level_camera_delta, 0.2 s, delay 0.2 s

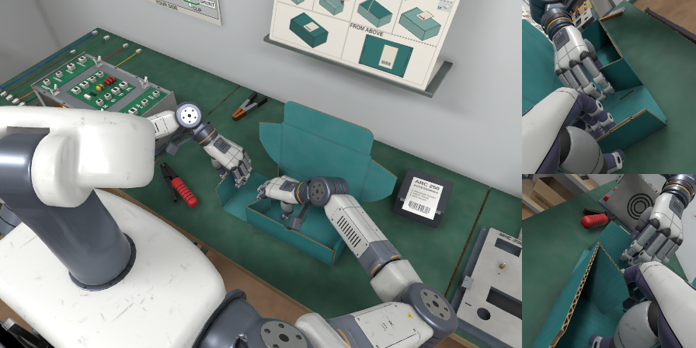R -10 888 618, -18 97 13, -80 -23 56, 48, tips 15 16 124, 22 79 125, 4 80 125, -13 80 122, -28 82 109. L -123 865 701, 10 99 -6, -85 12 52, 21, tips 15 -29 124, 21 -65 126, 4 -65 126, -12 -66 122, -28 -68 109. Base. Camera 913, -4 77 64, 100 5 0

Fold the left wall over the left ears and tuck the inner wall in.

R500511500500500501507t497494501i499501501m500500500r500500500l500500500 L501501501500500500488t500494500i500508500m500508500r500508500l501508500 B500500500
